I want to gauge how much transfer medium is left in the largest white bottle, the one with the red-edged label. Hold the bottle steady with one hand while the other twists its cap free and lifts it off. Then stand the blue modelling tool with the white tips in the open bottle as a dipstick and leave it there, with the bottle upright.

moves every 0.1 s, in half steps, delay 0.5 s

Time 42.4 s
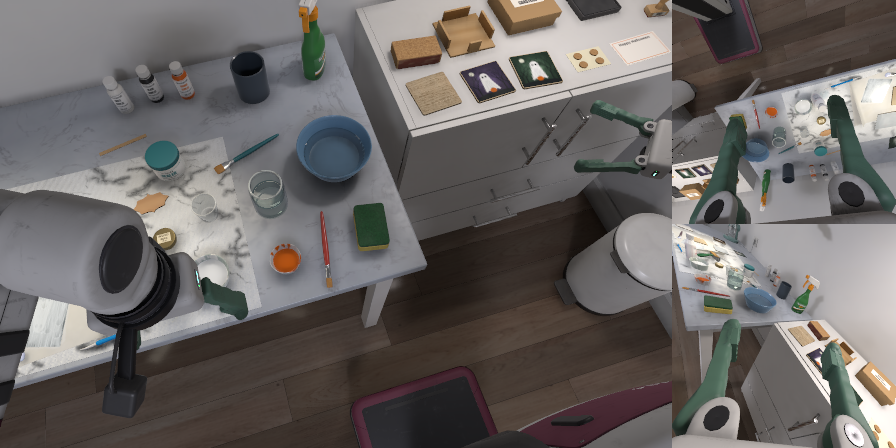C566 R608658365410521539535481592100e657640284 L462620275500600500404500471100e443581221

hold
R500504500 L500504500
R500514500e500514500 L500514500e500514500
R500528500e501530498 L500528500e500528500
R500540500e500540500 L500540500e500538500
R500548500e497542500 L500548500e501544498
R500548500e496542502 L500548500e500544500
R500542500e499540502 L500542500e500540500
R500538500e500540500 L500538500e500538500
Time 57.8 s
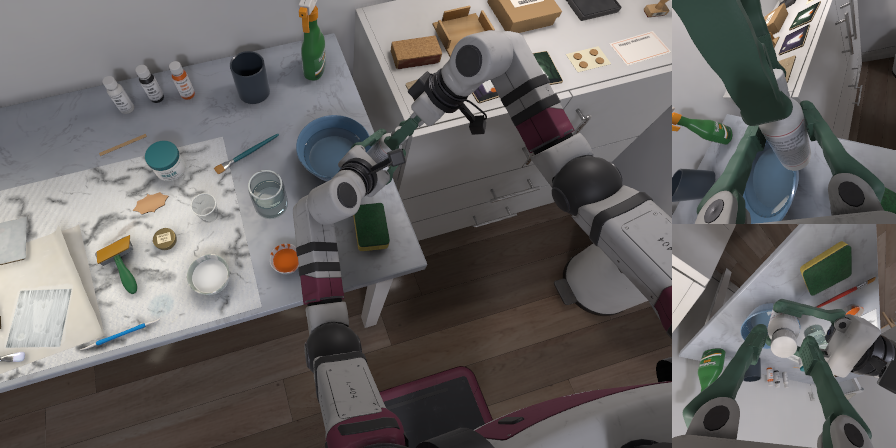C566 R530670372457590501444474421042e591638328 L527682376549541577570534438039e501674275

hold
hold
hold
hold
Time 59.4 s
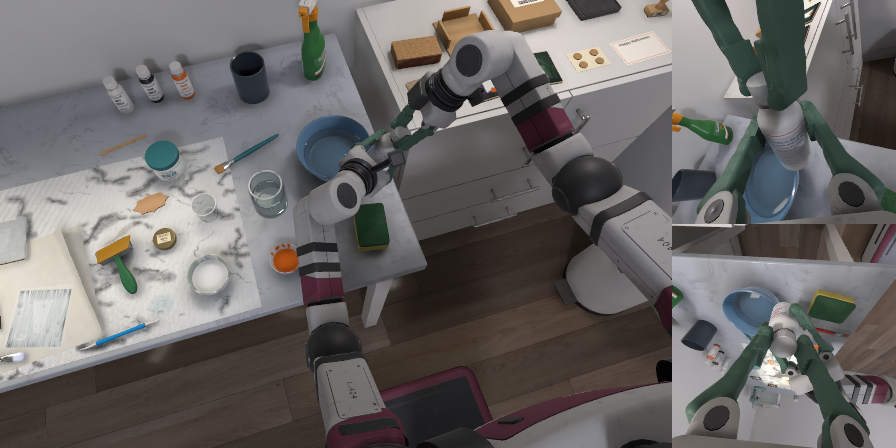C566 R530670372457590501515508401028e591638328 L527682376549540578570535438039e501674275

R500498500546408500500
R500498500546406500500
R500498500546406500500
R500498500546406500500
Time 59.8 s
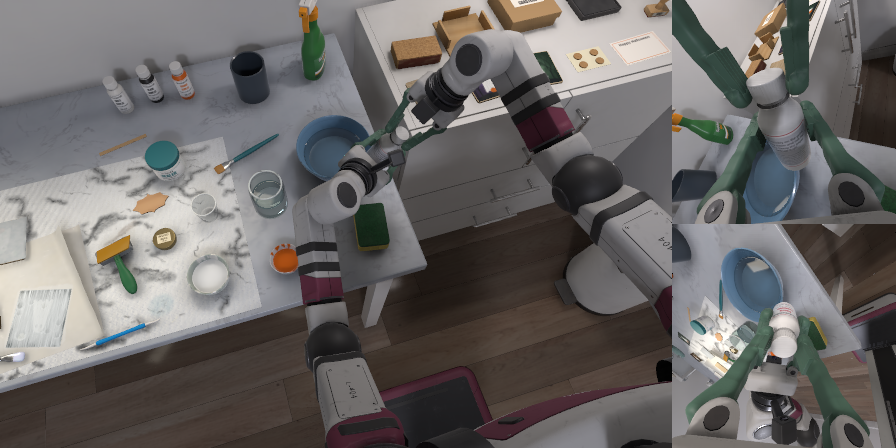C566 R530670372457590501579538452028e591638328 L527682375548541577570535438039e500674275

R501498498544406502500
R501498498544406502500
R501498498543408501500
R501498498544406499500
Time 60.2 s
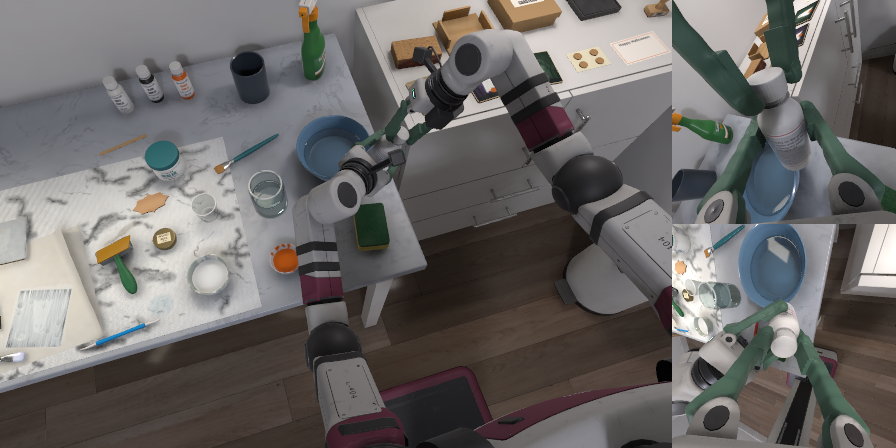C566 R530670372458591501589541519028e591638328 L527682376548542577570535438039e500674275

R500498500544406499500
R501498498544406499500
R501498498544406499500
R501500498542406498500
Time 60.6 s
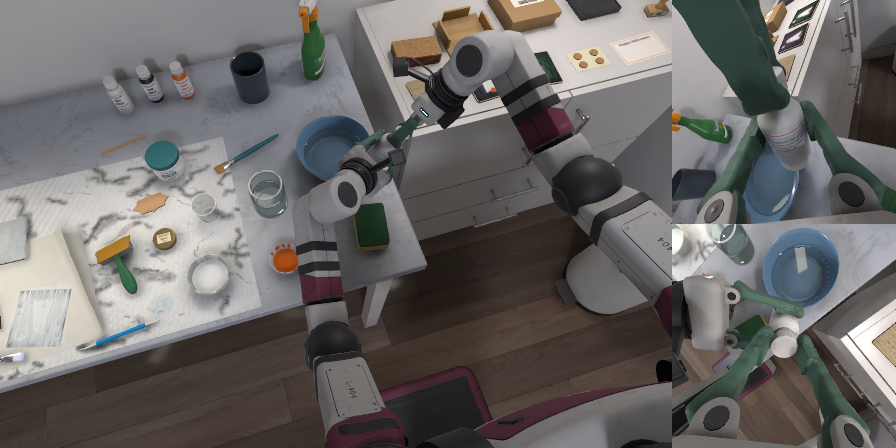C566 R530670372457590502542518589028e591639328 L527682375548542577570534438039e500674275

R501498498542406498500
R501498498544408499500
R501498498544408499500
R502500501545406497500
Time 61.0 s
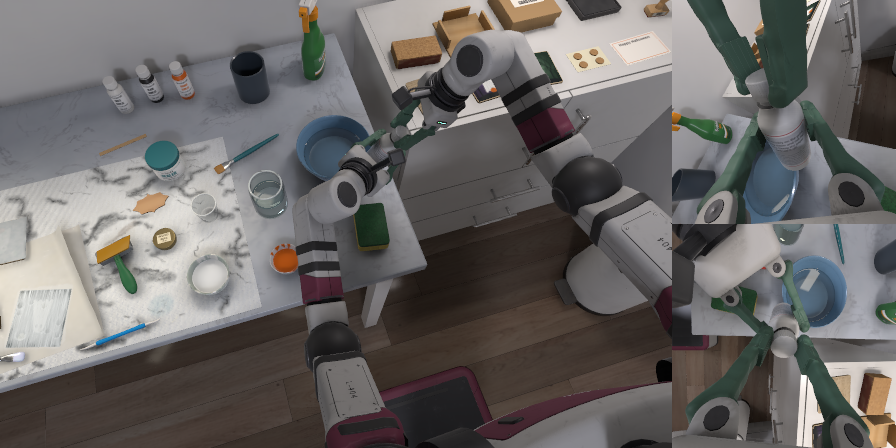C566 R530670372457590502481489597028e591639328 L527682376548541577570534438039e500674275

R502500501542410498500
R500500500534426499500
R501498498526448500500
R504492498514472498500
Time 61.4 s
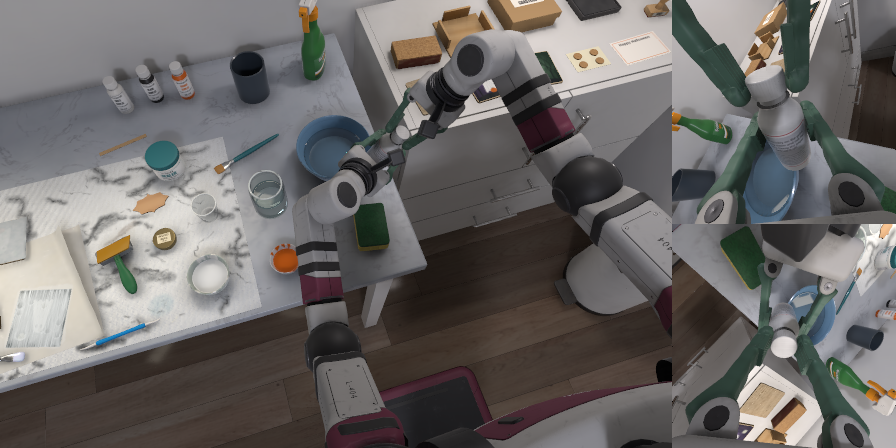C566 R530670372457590502424462553028e591639328 L527682375548541577570534438039e500674275

R506488499
R504490501
R503496500
hold
